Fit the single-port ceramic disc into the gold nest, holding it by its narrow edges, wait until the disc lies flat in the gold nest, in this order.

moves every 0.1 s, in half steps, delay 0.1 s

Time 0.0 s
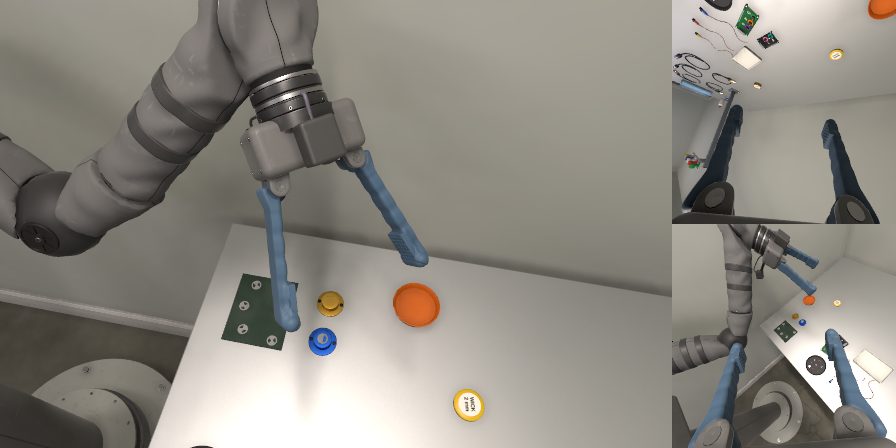C557 R443567264547565560573510432124e407578160 L509596294535564432586508551124e424609324

hold
L500502500502502498500
L500512500511506495500
L500532498525512491500
L498556500544522485500e498510514
L496580502561534478500e496514518
L493602509577548474500e495516526
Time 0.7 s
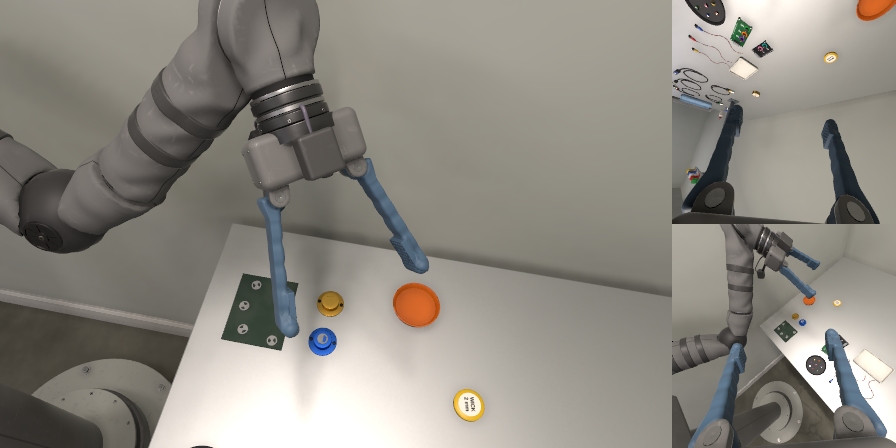C557 R443567265547565560573510432124e407578160 L509600294534570437589498546124e424610325

L492620521591560476500e494520534
L488630533601568479500e494522538
L485634547604574483500e492524539
L482630558604576491500e489526541
L479620566599576499500e490526539
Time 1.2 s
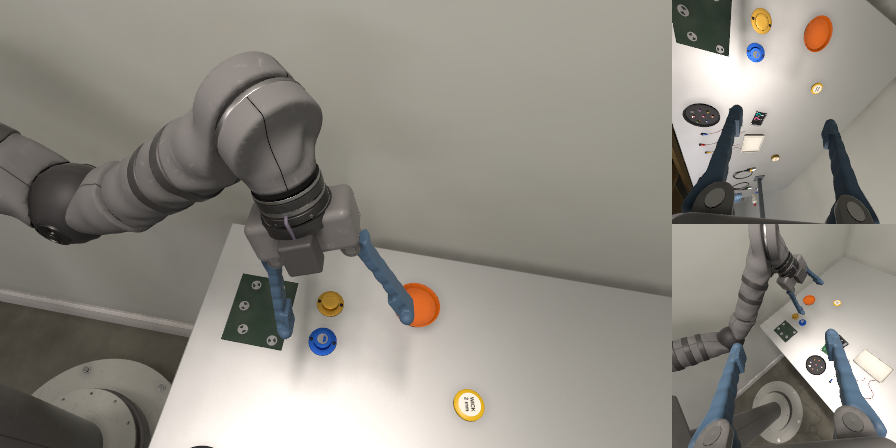C557 R443567264547565560573510432124e407578160 L507624298530593477595468495124e423614331

L479606566590570504500e488522535
L481586562578560508500e489520531
L486564553561546509500e491514525
L490542537544532507500
L494524521524518505500
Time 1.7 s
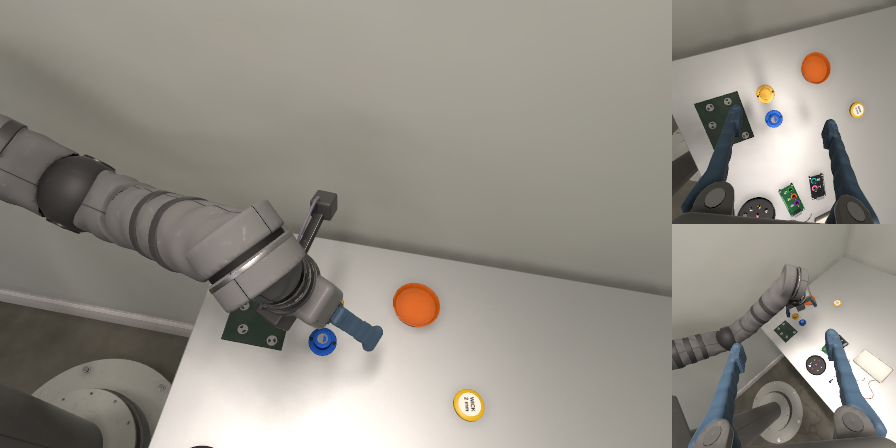C557 R443567264547565560573510432124e407578160 L503645311529593523577492437124e421619338

hold
hold
hold
hold
L504508496500500500460
L509518491500500500460
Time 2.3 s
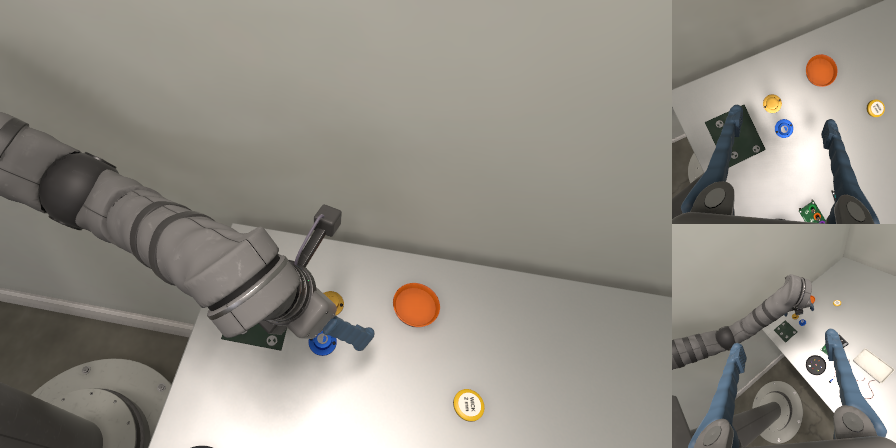C557 R443567264547565560573510432124e407578160 L502648314529591530572500431124e420619340

L516532486500500500460
L518538484
L518544484
L518546486500500498460
L513546489500500498460
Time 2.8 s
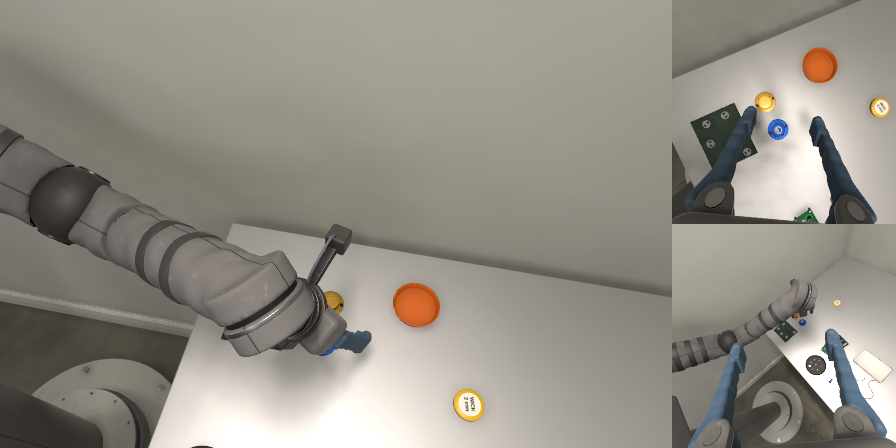C557 R443567264547565560573510432124e407578160 L505655311529591531573500431084e419620334

L509544491500500498460
L505536494500500500460
L502526496500500500460
L502514498500500500476
hold
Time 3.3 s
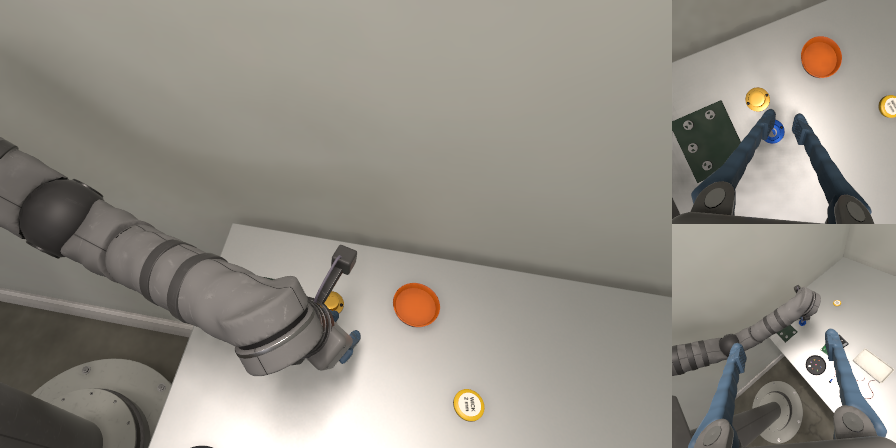C557 R443567264547565560573510432124e407578160 L507663309528591531573501431021e417621330

hold
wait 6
L502504500
L502506498
L502510498
L500508498
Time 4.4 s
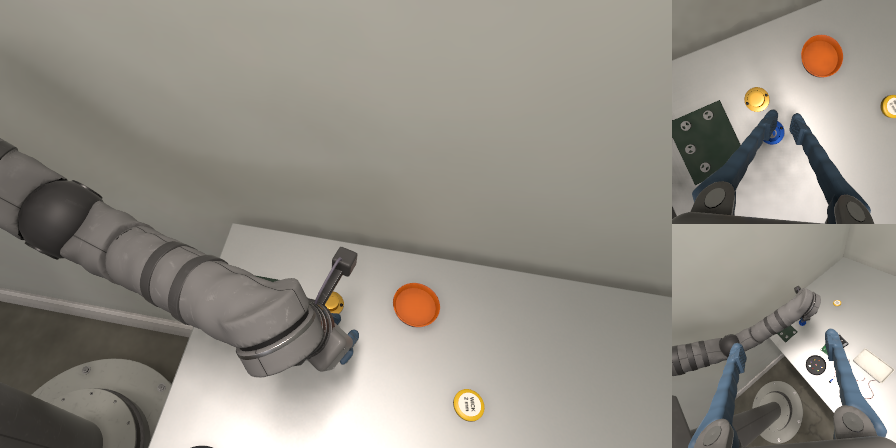C557 R443567264547565560573510432124e407578160 L507664310529591531573501431020e417621330

L500508500
L500508500
hold
hold
hold
L500502500
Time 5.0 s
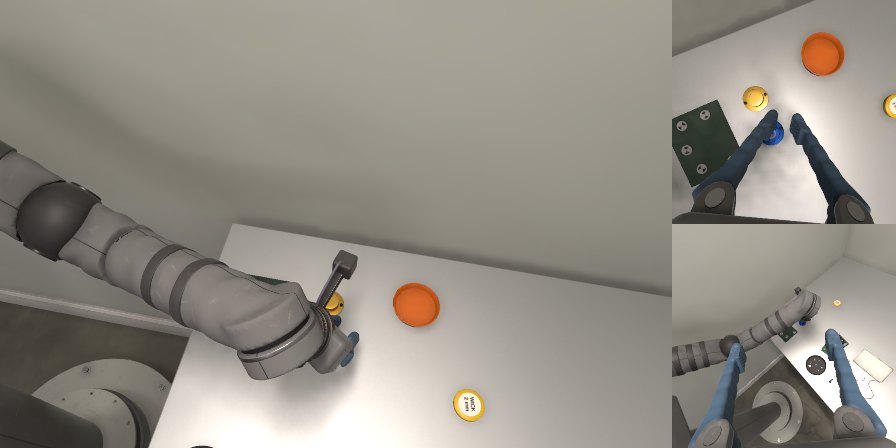C557 R443567264547565560573510432124e407578160 L507665309529591531573501431020e417621329

L500500500
L500500498
L498500498
L496500496
hold
L496500496
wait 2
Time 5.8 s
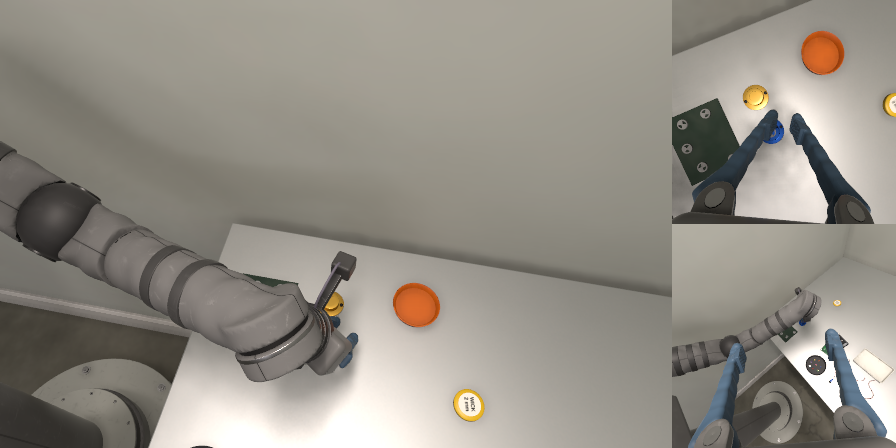C557 R443567265547565560573510432124e407578160 L507665309529591531573501431020e417621329

L498502498
hold
hold
hold
L498502500
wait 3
L500502502
L502502502
L504502504
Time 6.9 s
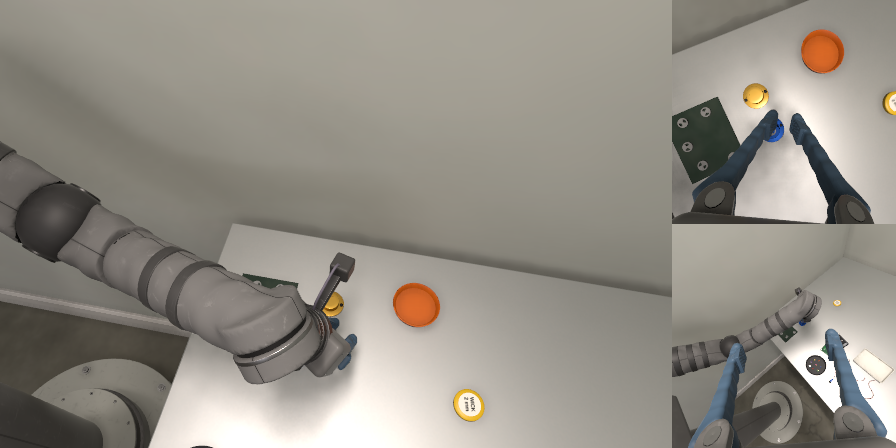C557 R443567264547565560573510432124e407578160 L506665308529591531573501431020e416621329

hold
hold
hold
L502502502
hold
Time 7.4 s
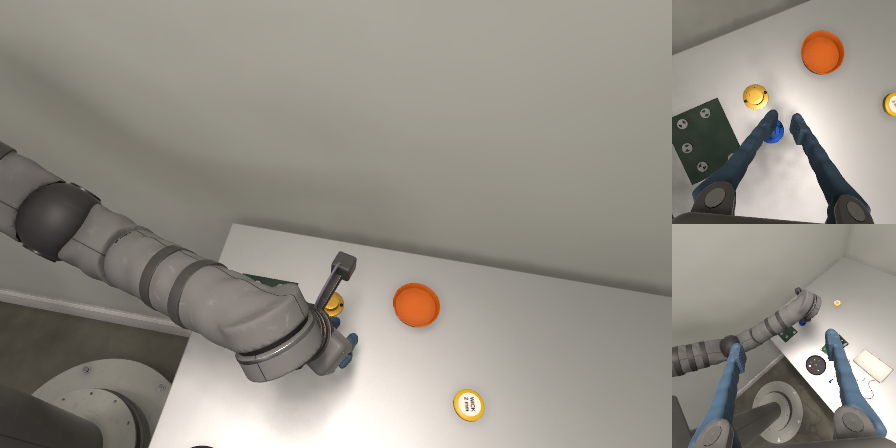C557 R443567264547565560573510432124e407578160 L507665309529591531573501431020e417621329

L502502502
hold
hold
hold
hold
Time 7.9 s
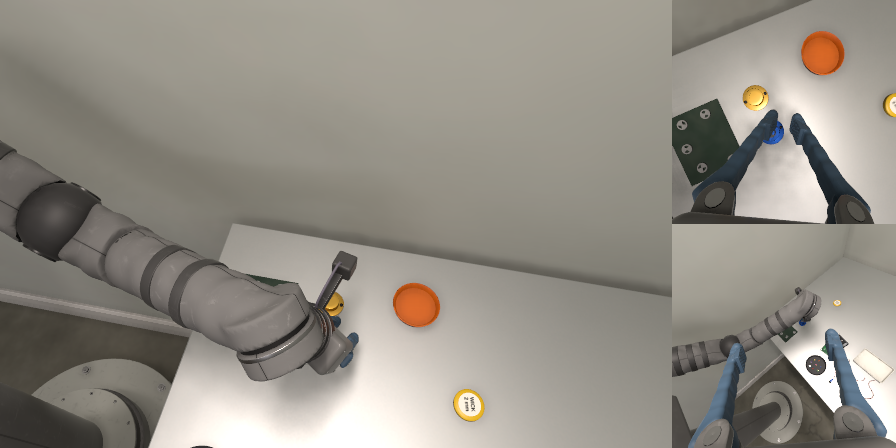C557 R443567264547565560573510432124e407578160 L507665309529591531573501431020e417621329

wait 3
L498502500
L498502498
L496502496
L496502496
L496502496
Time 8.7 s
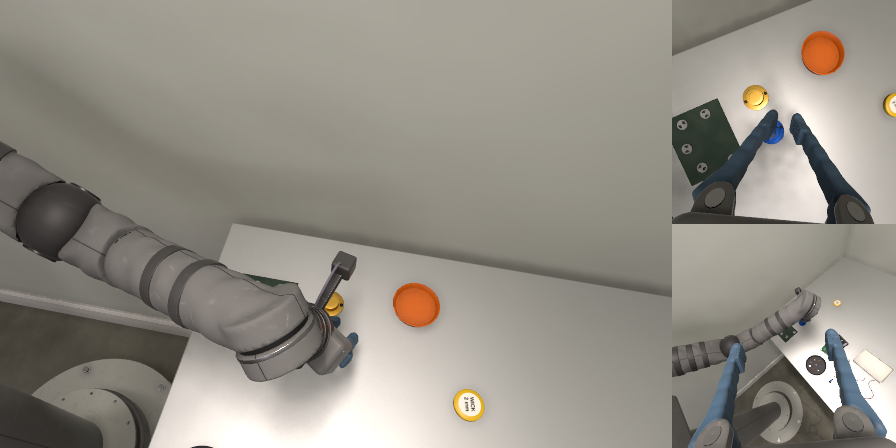C557 R443567265547565560573510432124e407578160 L507665309529591531573501431020e417621329

L496502496
L496502496
L496502496
L496502496
L494502495
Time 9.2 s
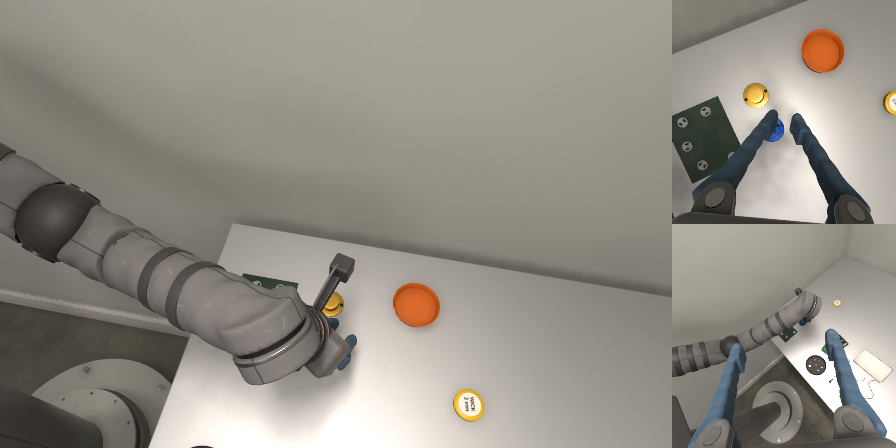C557 R443567264547565560573510432124e407578160 L506665308529591531573501431020e416621329

L494502495
L494502495
L498500498
hold
L500496500
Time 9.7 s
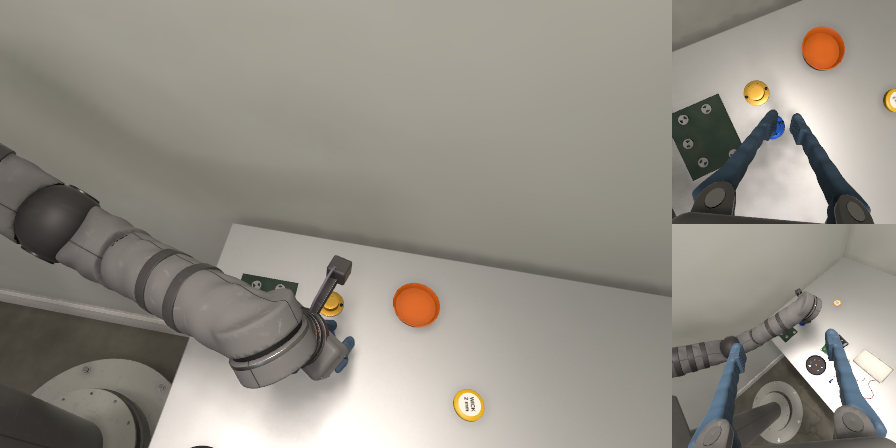C557 R443567264547565560573510432124e407578160 L505665307529591531573501431020e416622328

L502496502
L504496504
L506496505
hold
hold
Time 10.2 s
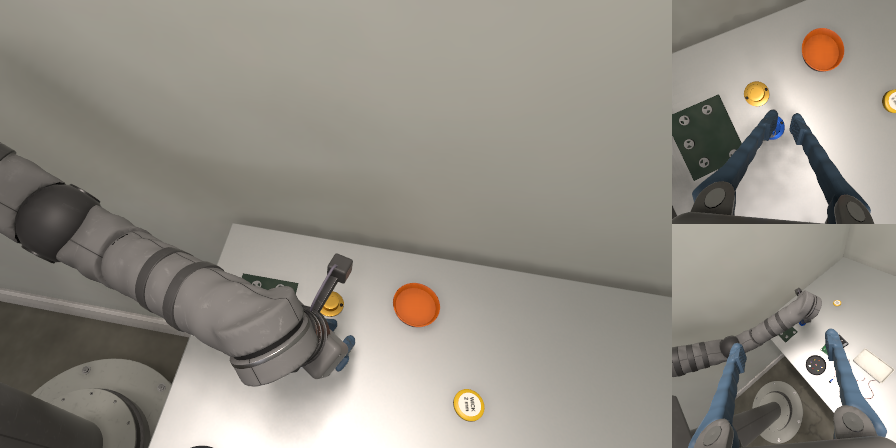C557 R443567264547565560573510432124e407578160 L506665308529591531573501431020e416622329

hold
L502502502
L502506502
hold
hold
L498502498
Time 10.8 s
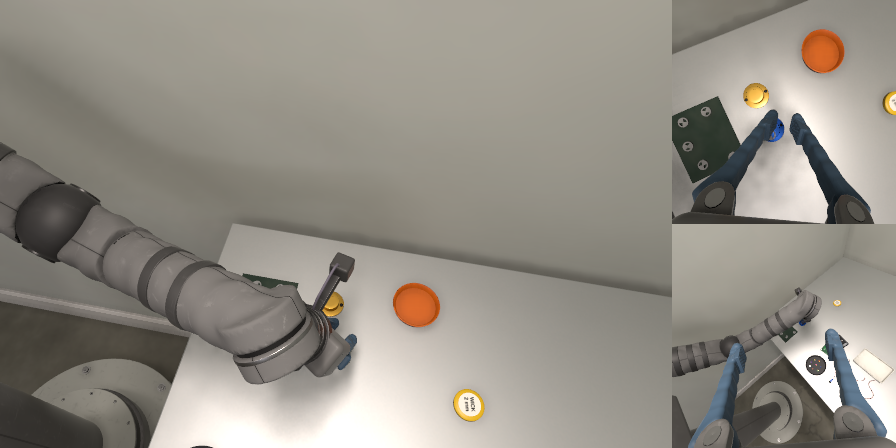C557 R443567265547565560573510432124e407578160 L506665308529591531573501431020e416621329

hold
hold
L498500498
L496500498
L496500496
hold
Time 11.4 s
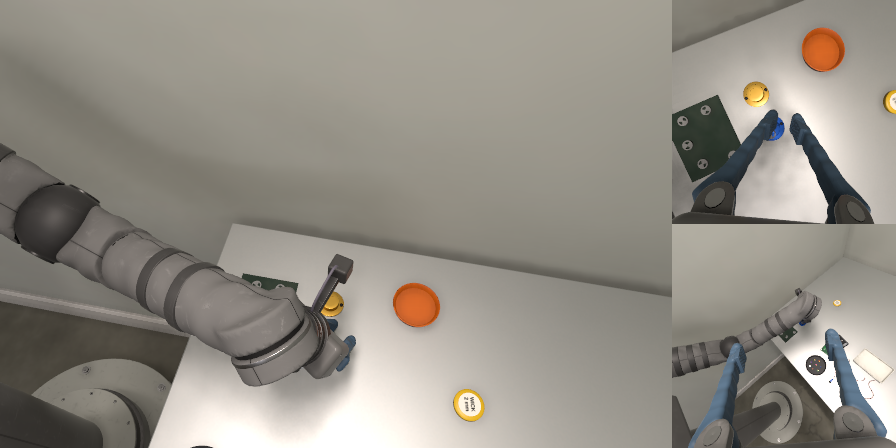C557 R443567264547565560573510432124e407578160 L506665308529591531573501431020e416622329

L498500498
hold
hold
hold
hold
hold
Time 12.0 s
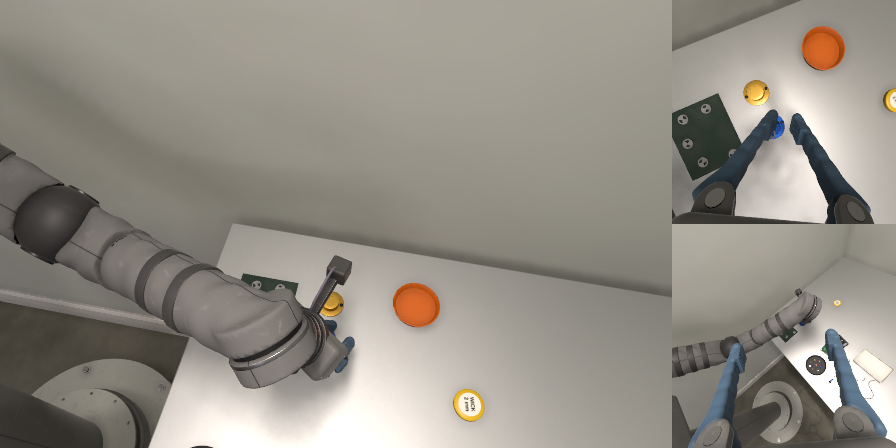C557 R443567264547565560573510432124e407578160 L506665307529591531573501431020e416622328

hold
hold
hold
L498500498
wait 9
L500494502505500494500
L498488502509500491500
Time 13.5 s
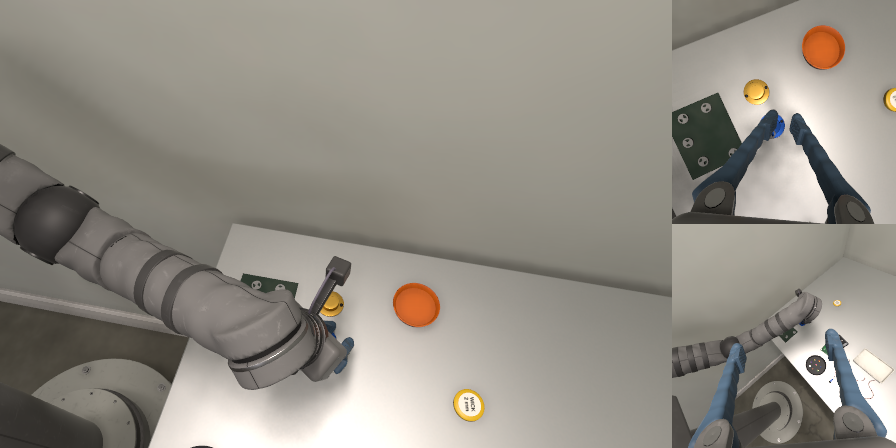C557 R443567264547565560573510432124e407578160 L505665307529591531573501431020e416622328

L488484501516500484500
L480484500520500482500
L474492497520502480500
L472500497520500480500
L474508497520500480500
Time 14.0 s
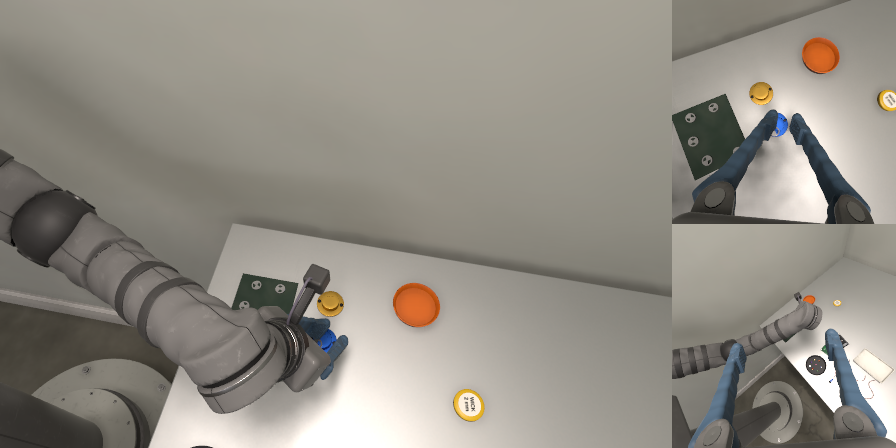C557 R443567264547565560573510432124e407578160 L503663307538584540572500431020e412626329

L478512498520500482500
L486512498516500486500
L494510499511500489500
L498508500
hold
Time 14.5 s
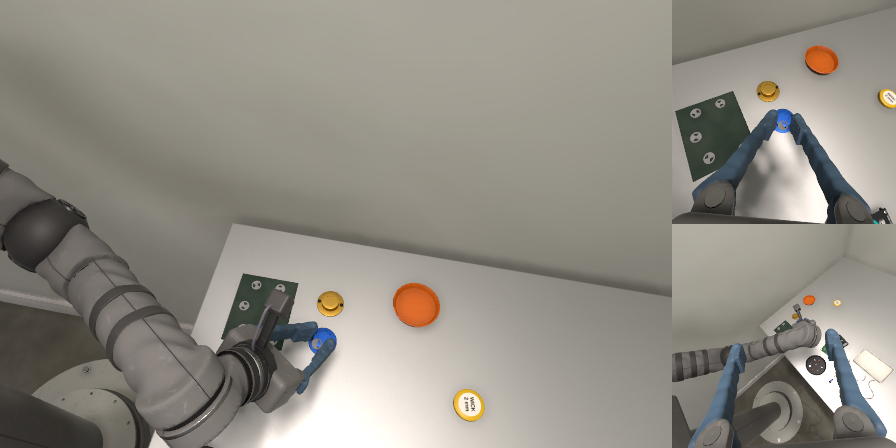C557 R443567264547565560573510432124e407578160 L499664307547573549572500431020e407631330

hold
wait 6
L500504502
L502508502
L502510504
L502508502
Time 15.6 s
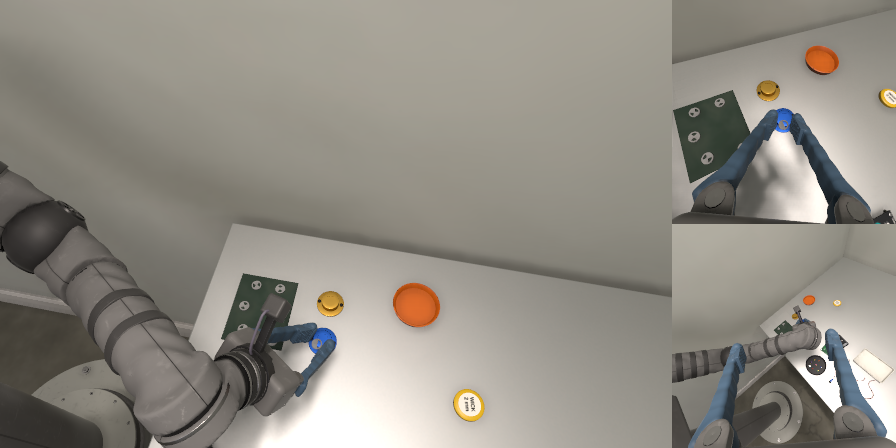C557 R443567264547565560573510432124e407578160 L499665307548572550572500431020e406631329

hold
hold
hold
L500502500500500500492
hold
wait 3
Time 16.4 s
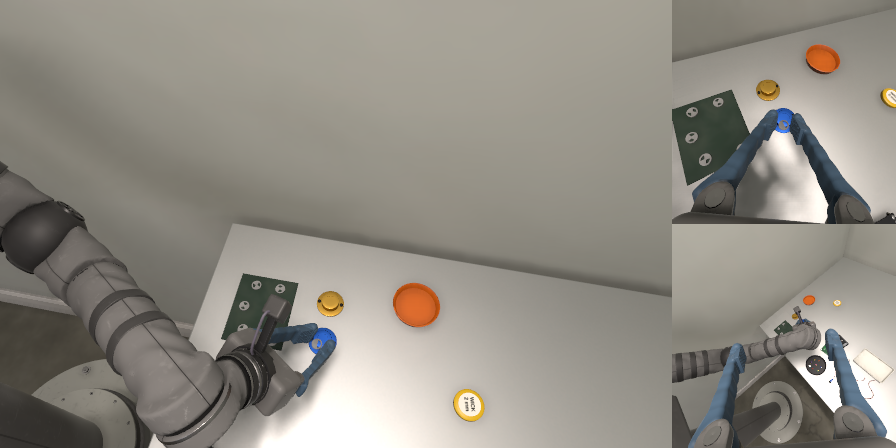C557 R443567264547565560573510432124e407578160 L499666307548572550572499431019e406632329

hold
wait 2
L498498500500500500490
hold
L496492498
L496488498500500500493e506496505
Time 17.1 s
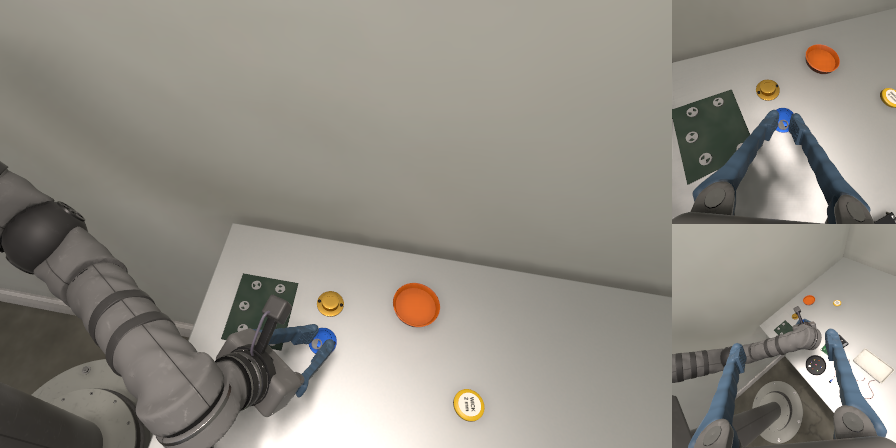C557 R443567264547565560573510432124e407578160 L499666307548572550573500431015e406632329

L496486498
hold
hold
L500498500500500500506
hold
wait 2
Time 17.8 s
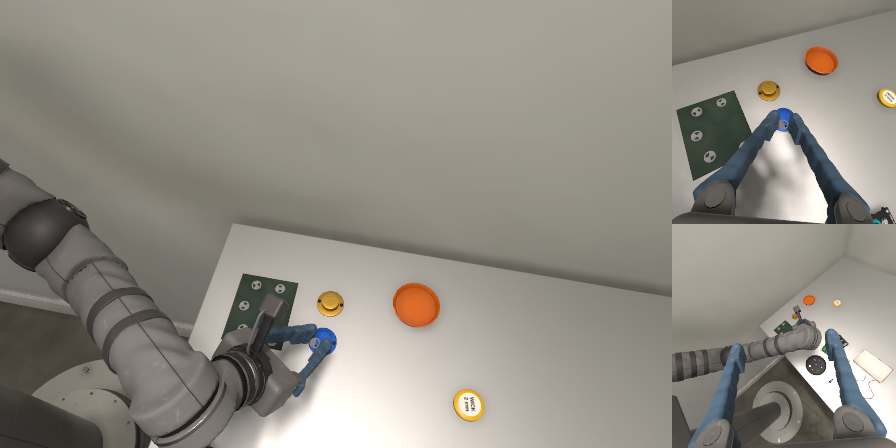C557 R443567264547565560573510432124e407578160 L498664307548572550572500431015e407631330

hold
L501494508
L502488518
L506486537
L509488549
L512496560
L514502560
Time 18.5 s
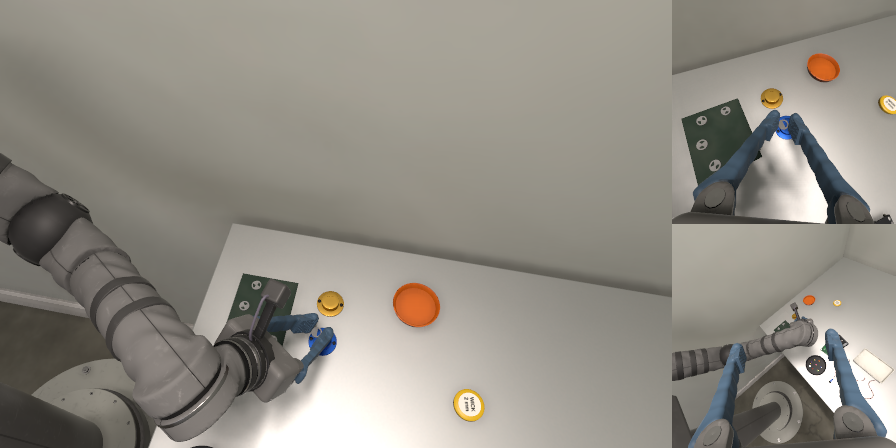C557 R443567264547565560573510432124e407578160 L499662311548572550572500431015e407632333

L514510556
L511516547
L508518533
L504516519
L503510508
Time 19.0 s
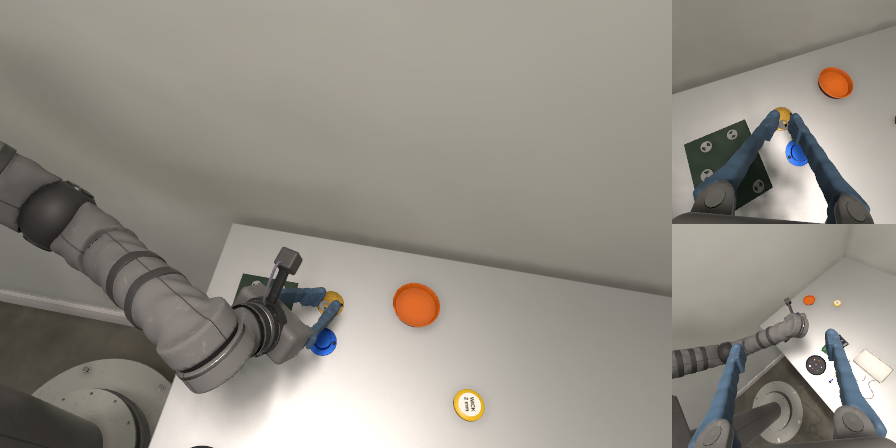C557 R443567265547565560573510432124e407578160 L501664322548572550572500431015e406634340

hold
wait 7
L500500500500500500510
L500500500500500500509
hold
hold
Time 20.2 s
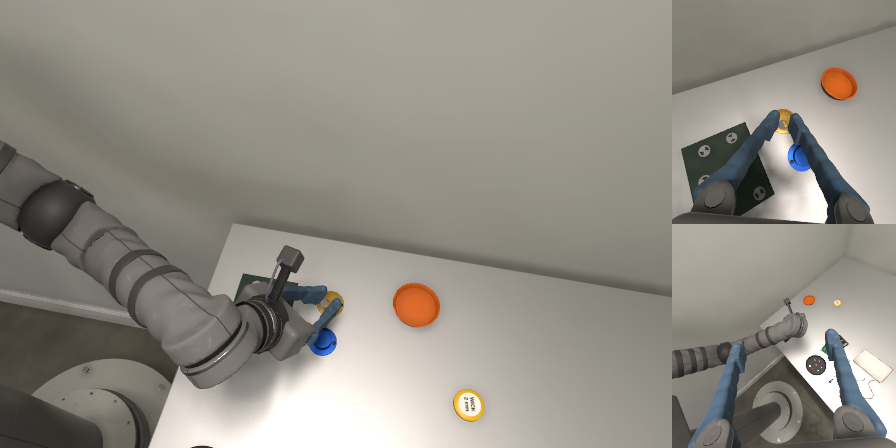C557 R443567265547565560573510432124e407578160 L502665323548572550572500431015e405634340

hold
hold
hold
L498496498496500504500
L498490498491500509500
L495484493482500518500
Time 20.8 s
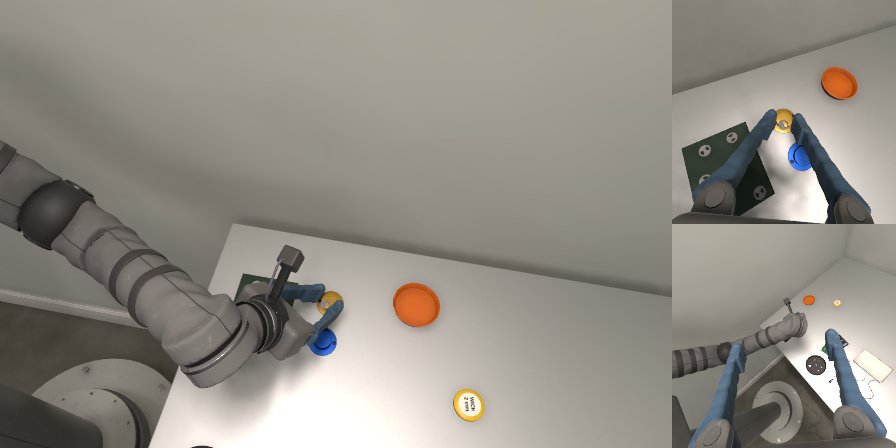C557 R443567264547565560573510432124e407578160 L502665323547573549572500431024e405634340

L491484491475500525500
L489490489475500525500
L493496491480500520500
hold
L498502498493500505500
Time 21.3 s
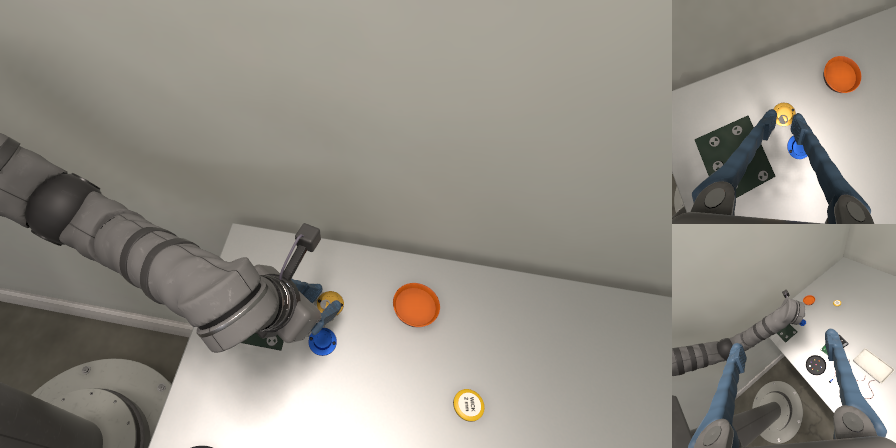C557 R443567264547565560573510432124e407578160 L500663321536586538572500431024e409631340

hold
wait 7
L500500500500500500476
hold
hold
hold
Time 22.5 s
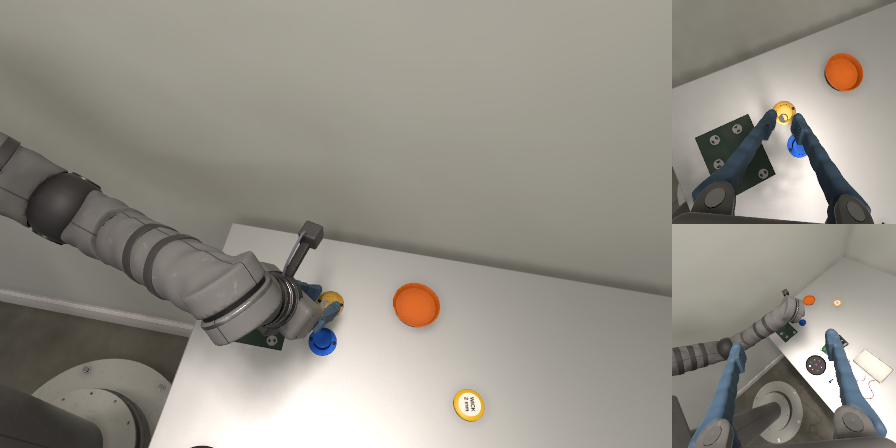C557 R443567264547565560573510432124e407578160 L500663321535587536572500431024e410630341

hold
hold
L500502500
L502508504e501500506
L503514506
L503516506
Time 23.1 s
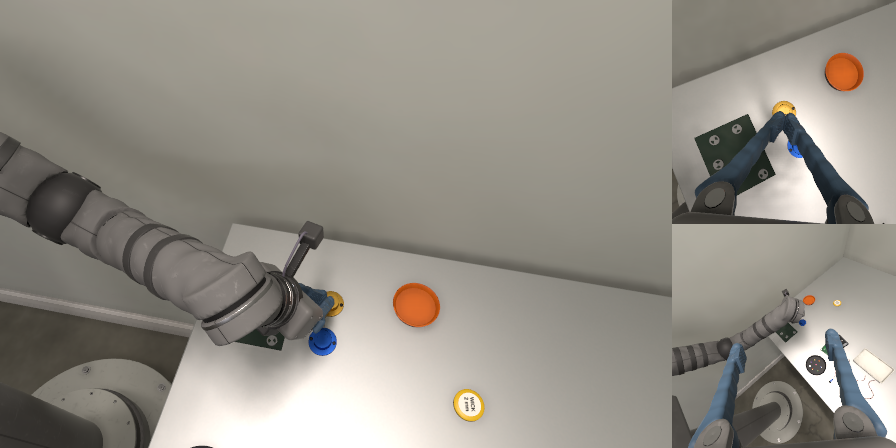C557 R443567264547565560573510432124e407578160 L500664321535587536572500431000e410630341

L504512504
L504506504
L506502505
L506500505
L506500505
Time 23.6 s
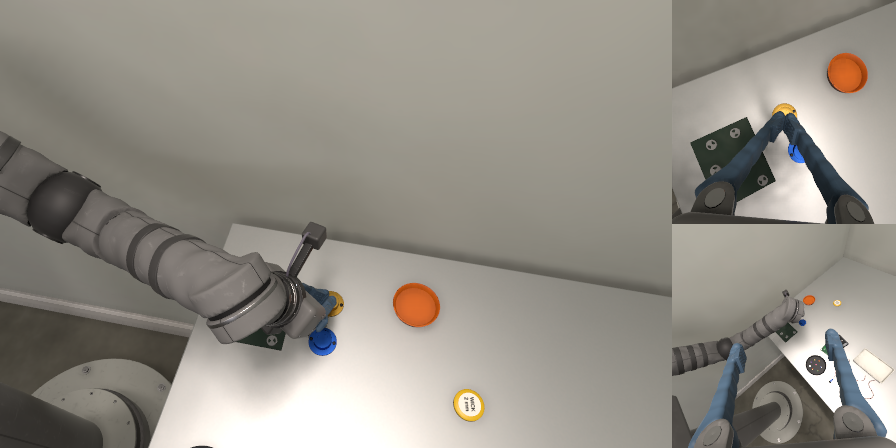C557 R443567264547565560573510432124e407578160 L501666322535587536572500431000e410631341

L505500507
L505500507
hold
hold
hold
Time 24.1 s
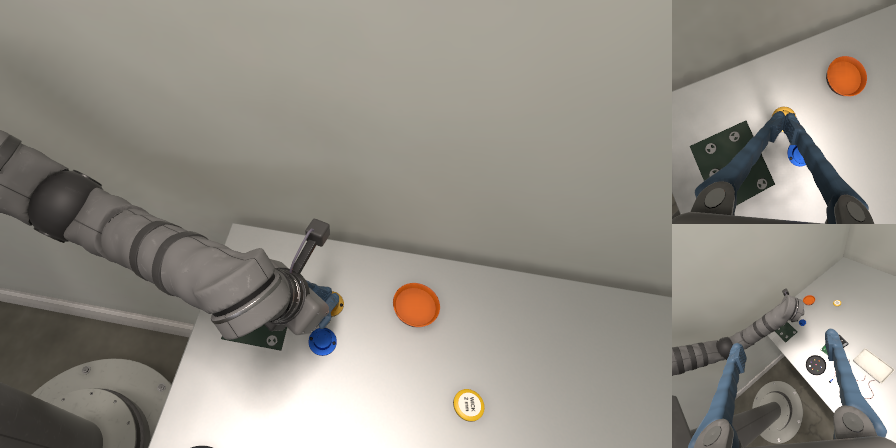C557 R443567264547565560573510432124e407578160 L502665323535587536572500431000e410630341

L502500500
L504500502
hold
L504500502
hold
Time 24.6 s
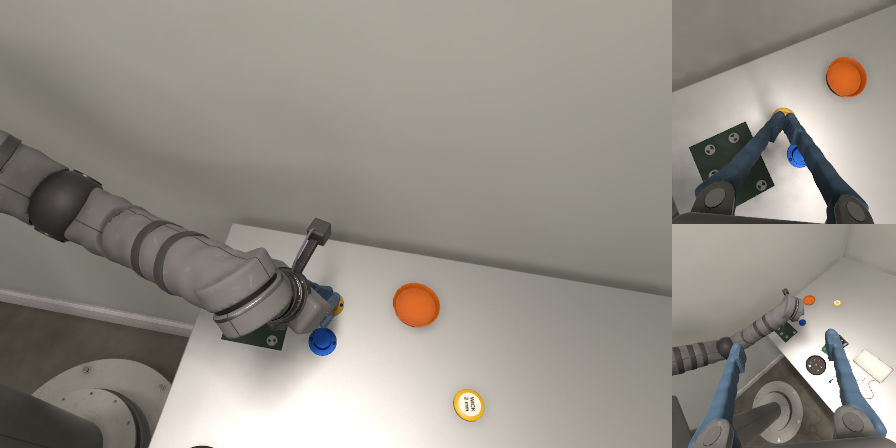C557 R443567264547565560573510432124e407578160 L502665324535587536572500431000e410630341

L504500502
hold
hold
hold
hold
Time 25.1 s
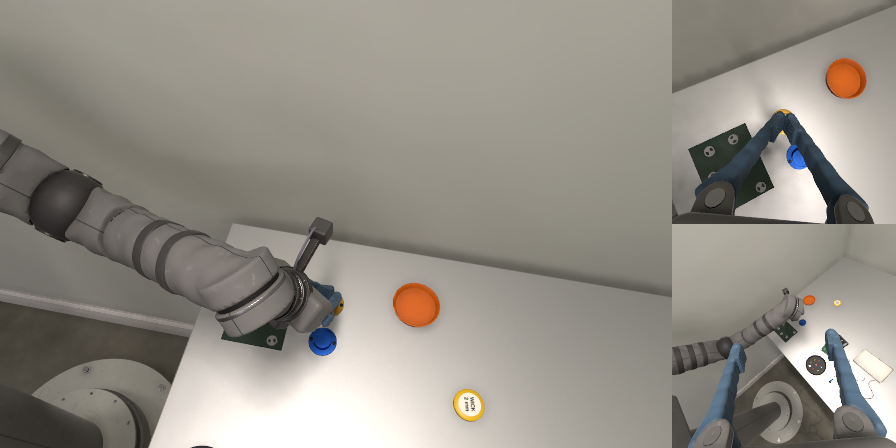C557 R443567264547565560573510432124e407578160 L503665324535587536572500431000e411630341

L502500502
hold
hold
hold
L502500502
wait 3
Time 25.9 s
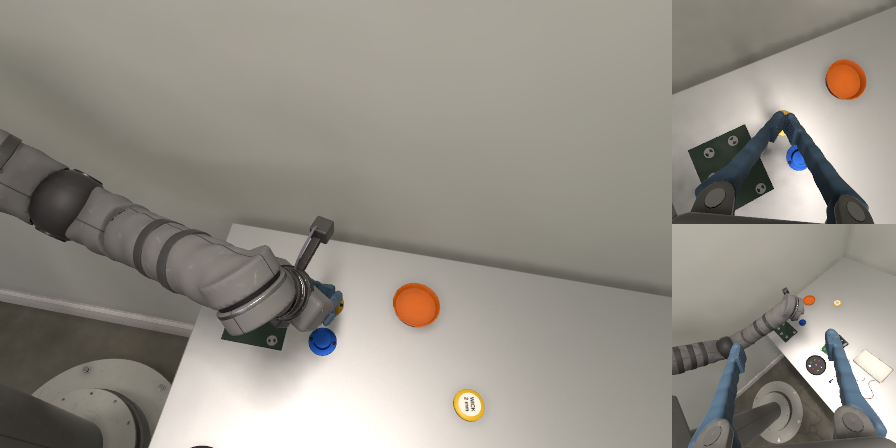C557 R443567264547565560573510432124e407578160 L503665324535587536572500431000e411630341

L500498500
L500494500
L498486498
L496478496
L494472495
L494470495
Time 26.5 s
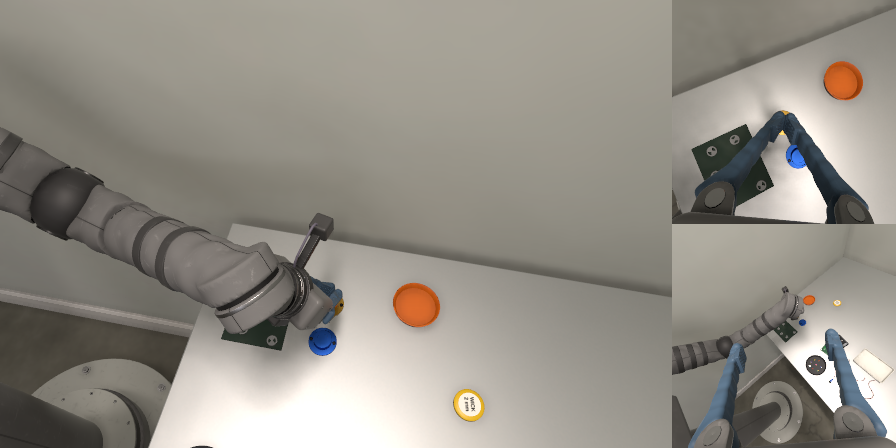C557 R443567264547565560573510432124e407578160 L503663324535587536572500431000e411629342

L496478496
L498488498
hold
hold
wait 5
L498482498500500500540
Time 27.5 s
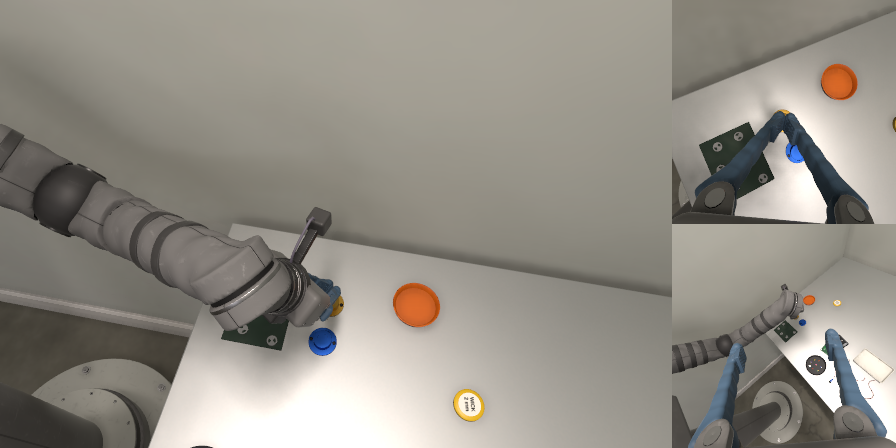C557 R443567264547565560573510432124e407578160 L502660324535587536572500431000e412628343

L499464494500500502540
L496444481498500502540
L493434469498500504540e541458515
L489432455496500504540e552444524
L487436450498500504521e559432531
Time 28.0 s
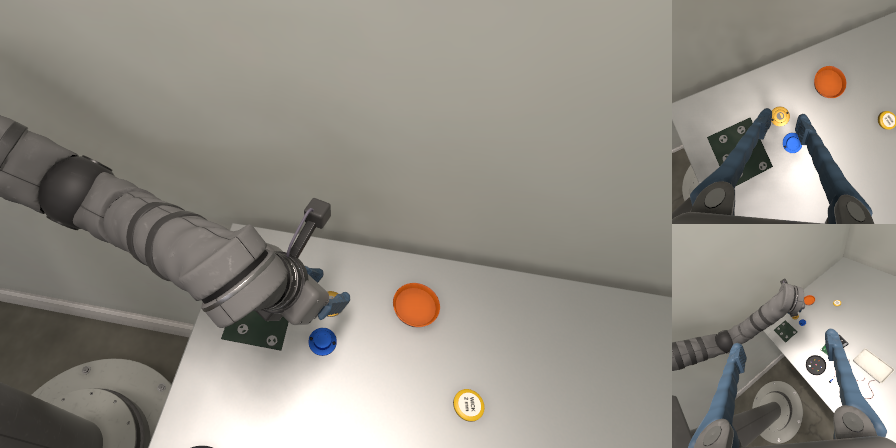C557 R443567264547565560573510432124e407578160 L502651320534587535572500431046e416625343

L487452454e548440521
L490466467e535454514
L494482479498498502500e519474506
hold
hold
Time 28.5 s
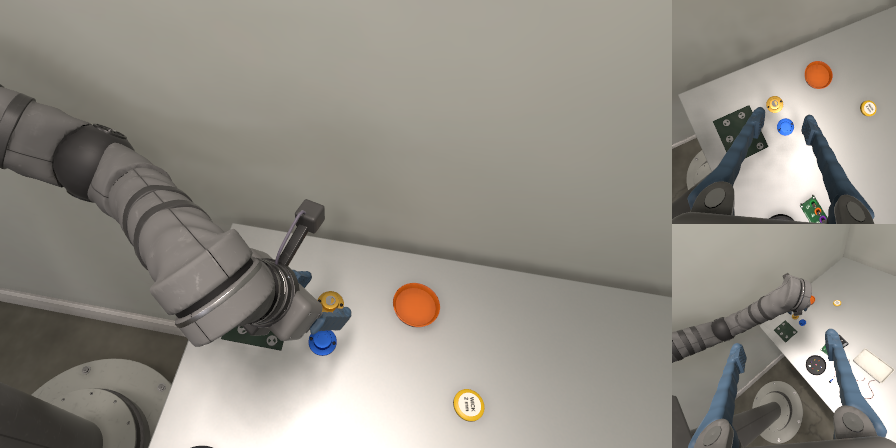C557 R443567264547565560573510432124e407578160 L500642313533588534572500431060e425614348

hold
hold
hold
hold
hold
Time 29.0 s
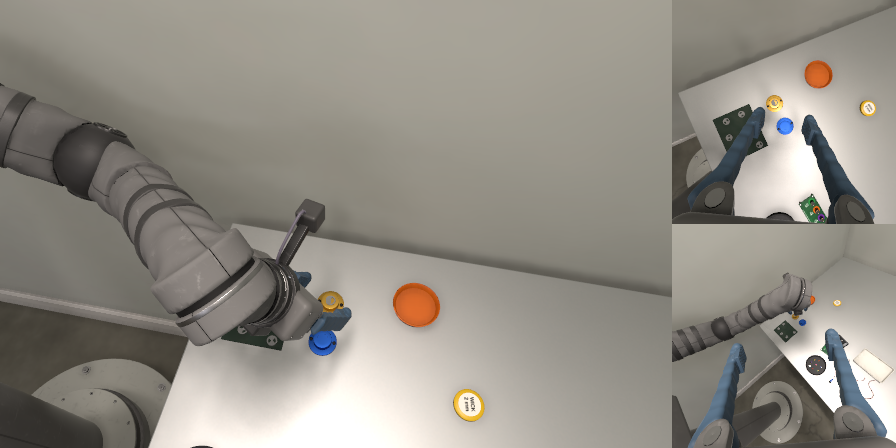C557 R443567265547565560573510432124e407578160 L500642312533588534573500431060e425614348

hold
hold
hold
hold
hold
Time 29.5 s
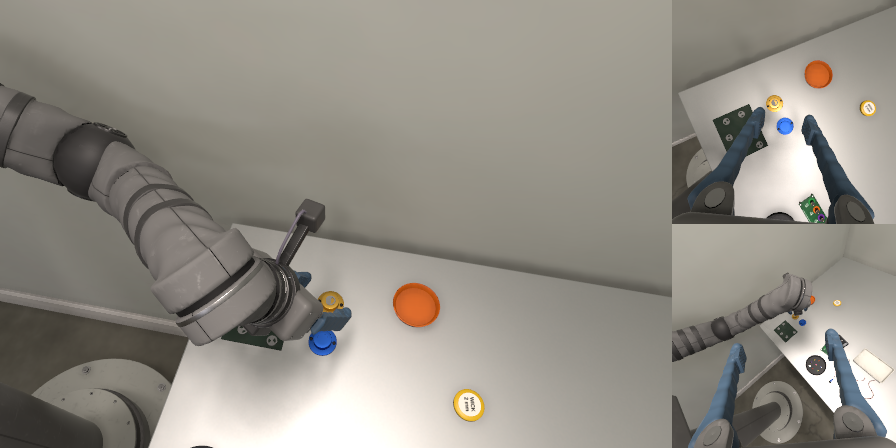C557 R443567265547565560573510432124e407578160 L500642312533588534573500431060e425614348

hold
hold
hold
hold
hold
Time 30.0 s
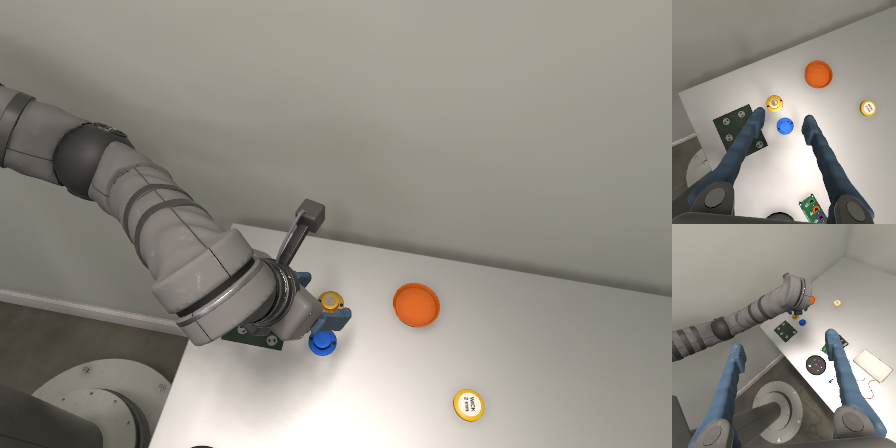C557 R443567265547565560573510432124e407578160 L500642312533588534573500431060e425614348

done
